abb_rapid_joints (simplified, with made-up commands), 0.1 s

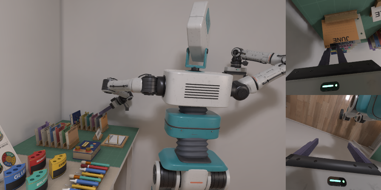R joints 8 119 22 122 -49 98 -141, 286 -335 375, 0 0 -100, 0 100 0, 128. L joints 79 50 -100 78 37 -90 114, 567 540 121, 19 77 -61, -97 25 1, 26. Torso joints 398. Base. Camera -1027 360 561, 98 -8 -17, -7 -100 6
T_ROB_R: MoveAbsJ [8.3,119.0,22.2,122.1,-48.9,97.8,-141.2], v10, fine, tool0;
T_ROB_R: g_MoveTo 128.0;
T_ROB_L: MoveAbsJ [79.2,49.7,-99.8,78.1,37.0,-90.1,114.0], v10, fine, tool0;
T_ROB_L: g_MoveTo 25.7;
Set_torso [397.7];
Set_base [0.0,0.0,0.0];

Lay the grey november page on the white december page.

T_ROB_L: MoveAbsJ [79.2,49.9,-99.8,78.3,36.9,-90.1,114.0], v10, fine, tool0;
T_ROB_L: g_MoveTo 0.3;
